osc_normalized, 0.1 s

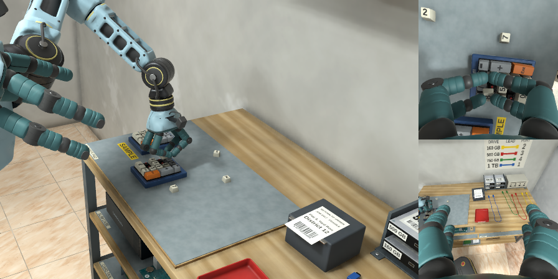R 430 -33 464, 48 74 -48, 84 -55 -1, 112, tips 19 -66 131, 19 66 131, -19 66 131, -19 -66 131. L 203 514 55, 19 -7 -98, -39 -92 -1, 0, tips 19 7 109, 19 -7 108, -19 -11 109, -19 11 109. Base. Camera 805 -400 705, -41 78 -48, 87 49 5

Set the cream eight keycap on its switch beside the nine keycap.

[0.000, 0.000, 0.000, 0.000, 0.000, 0.000, -1.00, 0.000, 0.000, 0.000, 0.000, 0.000, 0.000, 0.000, 0.000, 0.000, 0.000, 0.000, 0.000, 0.001, -0.009, -0.005, -0.005, 0.003, -0.018, 1.00, 0.000, 0.000, 0.000, 0.000, 0.000, 0.000, 0.000, 0.000, 0.000, 0.000, 0.000, 0.000, 0.000, 0.000, 0.000]
